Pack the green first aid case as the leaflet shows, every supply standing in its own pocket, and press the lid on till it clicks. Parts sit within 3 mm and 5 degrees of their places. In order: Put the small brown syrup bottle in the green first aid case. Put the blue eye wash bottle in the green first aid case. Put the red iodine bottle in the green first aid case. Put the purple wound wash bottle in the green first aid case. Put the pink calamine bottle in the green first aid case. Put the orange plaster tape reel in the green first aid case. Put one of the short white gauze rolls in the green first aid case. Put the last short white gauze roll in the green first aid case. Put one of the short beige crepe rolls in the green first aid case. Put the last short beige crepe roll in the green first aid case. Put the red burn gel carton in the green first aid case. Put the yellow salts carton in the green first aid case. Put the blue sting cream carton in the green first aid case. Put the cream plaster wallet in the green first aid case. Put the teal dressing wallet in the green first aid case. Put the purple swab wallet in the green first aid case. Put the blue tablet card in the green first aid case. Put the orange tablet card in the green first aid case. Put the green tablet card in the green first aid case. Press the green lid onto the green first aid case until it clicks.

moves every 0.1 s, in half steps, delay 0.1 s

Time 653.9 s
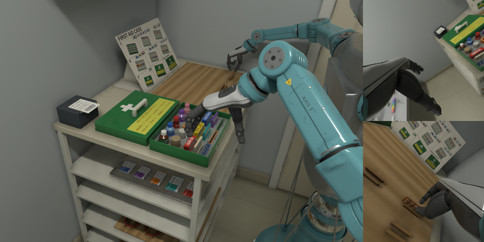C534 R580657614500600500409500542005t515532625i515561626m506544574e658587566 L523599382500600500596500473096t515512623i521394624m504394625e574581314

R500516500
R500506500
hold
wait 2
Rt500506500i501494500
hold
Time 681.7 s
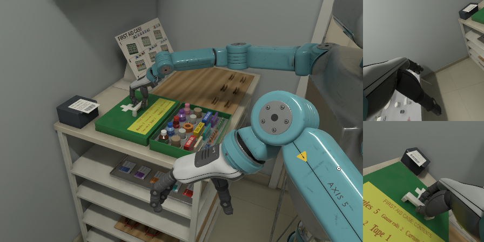C534 R464654507500600500409500541011t515535625i522561625m504561625e559597504 L508599330500600500599500488096t515512623i521394624m504394625e568582271

Rt501517495
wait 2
R500480500
R500454500e500472507
R497422501
R500406500
R505410496
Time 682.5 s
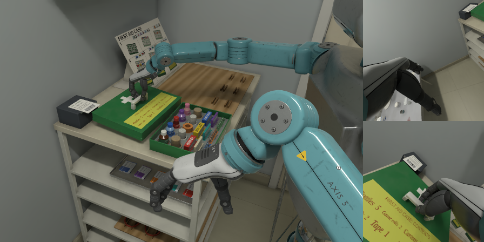C534 R464640507500600500409500541011t516535626i521561625m503560624e559590506 L508599330500600500599500488096t515512623i521394624m504394625e568581271

R514426490
R534452481
R552474472
R573488461
R589496451e557496549
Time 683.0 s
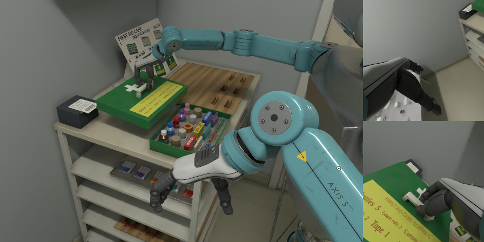C534 R472629503500600500409500541011t516535626i521561625m503560624e564587512 L508599330500600500599500488096t515512623i521394624m504394625e568581271

R600500446e554492545
R604502443
R604502443
R604504443498502499500
R600508446
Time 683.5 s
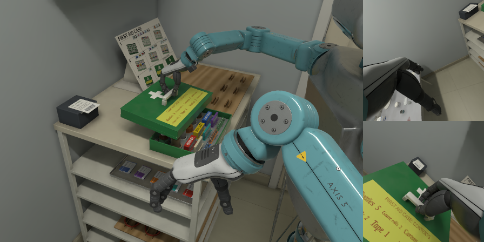C534 R499629488499600500409499541011t516535626i521561625m503560624e578586523 L508599330500600500599500488096t515512623i521394624m504394625e568582271

R593514448
R576520456
R557526468
R534526481
R514522493
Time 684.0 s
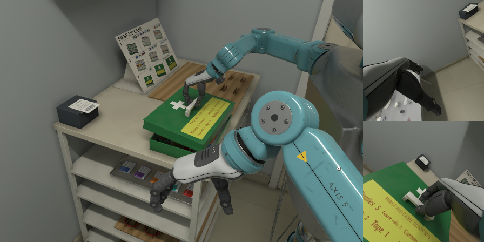C534 R519634477499600500409499542011t516535626i521561625m503560624e585589526 L508599330500600500599500488096t515512623i521394624m504394625e568582271

R504512498e502498501
hold
hold
hold
hold
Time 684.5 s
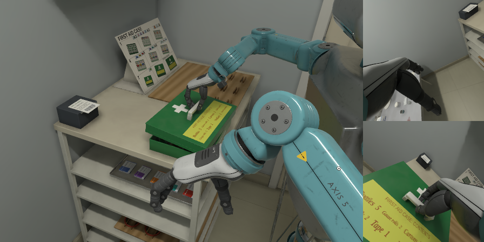C534 R520636477500600500409500542011t516535626i521561625m503560624e585589527 L508599330500600500599500488096t515512623i521394624m504394625e568581271

R499502502498494496500
R496504502495490492500
R497506505494490491500
R497506505495492492500
R499504502
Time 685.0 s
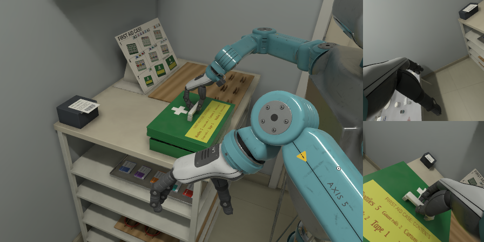C534 R519638478505600496407506536011t516535626i521561625m503560624e587589527 L508599330500600500599500488096t515512623i521394624m504394625e568582271

hold
hold
hold
R500502500500498500500
R500506500
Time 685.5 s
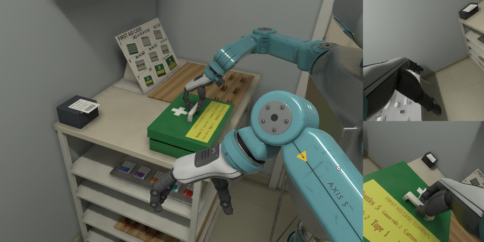C534 R519638478506600496407507535011t516535626i521561625m503560624e587589527 L508599330500600500599500488096t515512623i521394624m504394625e568581271

R500508500
R501508498
R501510498
R500510500
R500508500
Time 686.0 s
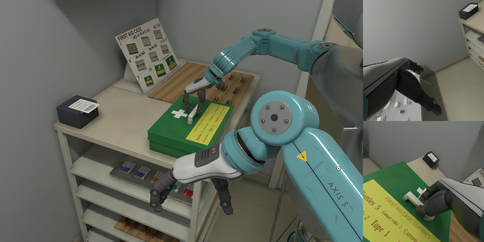C534 R519641477506600497406507535011t516535626i521561625m503560624e587590527 L508599330500600500599500488096t515512623i521394624m504394625e568581271

R500508500
R500508500
R500506500
hold
hold
R500508500
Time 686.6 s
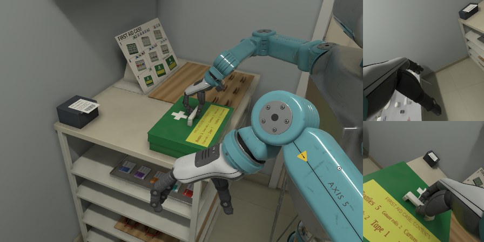C534 R519643477506600496406507535011t516535626i521561625m503560624e587591527 L508599330500600500599500488096t515512623i521394624m504394625e568581271

R500512500
R500518500
R500522500
R502524501
R503526499
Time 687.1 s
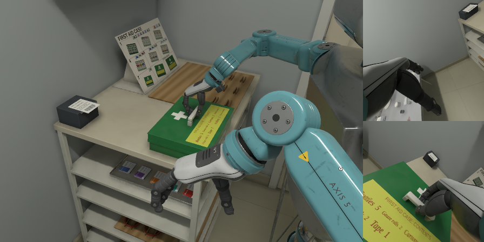C534 R519644478505600497406506535011t516534626i521560625m503559623e587591527 L508599330500600500599500488096t515512623i521394624m504394625e568581271

hold
hold
hold
R503512499
R503504499
R503500499
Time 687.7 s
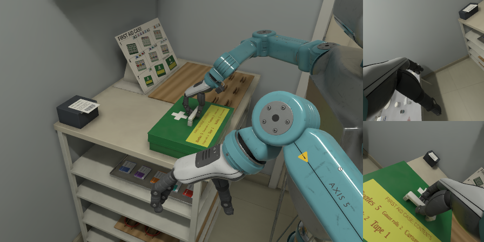C534 R519644477505600497406506535011t515534626i521560625m503559623e587591527 L508599330500600500599500488096t515512623i521394624m504394625e568582271

R503496499
R501496498
R500494500
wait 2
R501500498t500513496i500494498m500494498
R501502498t500505499i500498499m500498499
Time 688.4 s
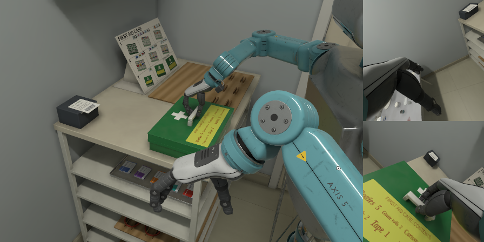C534 R519644477506600497406507535011t516535626i521561625m503560624e587591527 L508599330500600500599500488096t515512623i521394624m504394625e568582271

Rt500499500i500501500m500501500
R500500500t500499500i500501500m500501500
Rt500498500i500502500m500502500
R500496500t500498500i500502500m500502500
R502482501t500494499i500506500m500506500
R502464501t500489499i500511500m500512501
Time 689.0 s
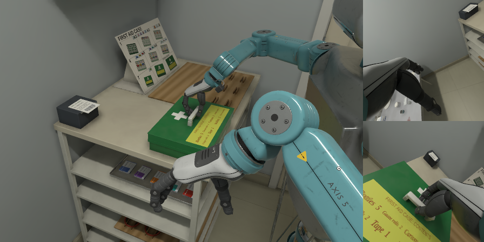C534 R519642477506600496406507535019t516531626i522565625m503563624e587591527 L508599330500600500599500488096t515512623i521394624m504394625e568582271

R502440504t500485498i500515500m501516501
R506422509t500483499i500517500m501517501e507464507
R514414526t500483499i499518500m501518500
R524416544t500486500i499514500m500515500
R537434567i500507500m500509500
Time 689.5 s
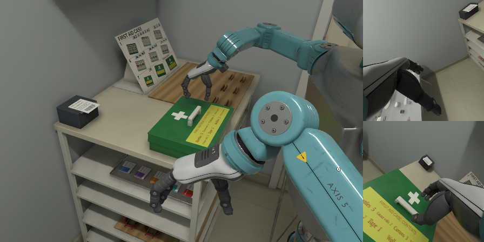C534 R521625481506600497406507535061t515510624i521587626m504586625e589584529 L508599330500600500599500488096t515512623i521394624m504394625e568582271

R547454585i500500499m500502500
R552476596i500498500m500498500
R552490596
R546500587
R540502574
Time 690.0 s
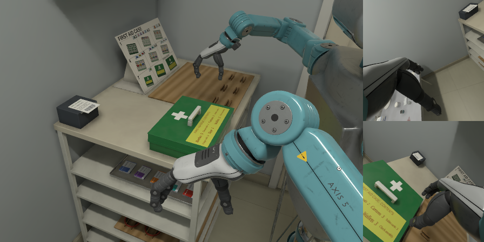C534 R535617506506600496406507534071t515504625i521589625m504590625e619580534 L508599330500600500599500488096t515512623i521394624m504394625e568582271

R531500556
R521500537
R509500520
hold
hold
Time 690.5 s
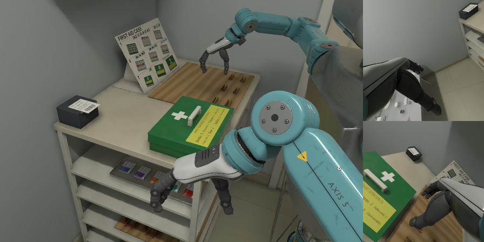C534 R540617515506600497406507535071t515504625i521589626m504590625e628579533 L508599330500600500599500488096t515512623i521394624m504394625e568582271

hold
hold
hold
hold
hold
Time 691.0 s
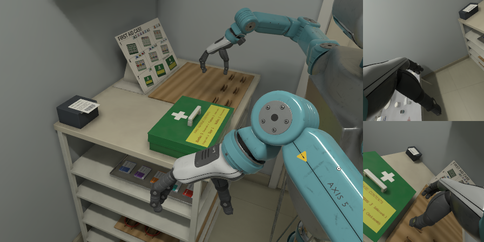C534 R539617515506600497406507535071t515504625i521589626m504590625e627579533 L508599330500600500599500488096t515512623i521394624m504394625e568582271

hold
hold
hold
hold
hold
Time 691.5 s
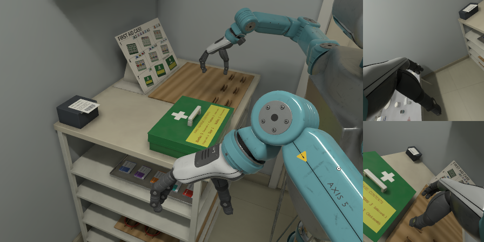C534 R539617515506600497406507535071t515504625i521589626m504590625e627579533 L508599330500600500599500488096t515512623i521394624m504394625e568582271

done
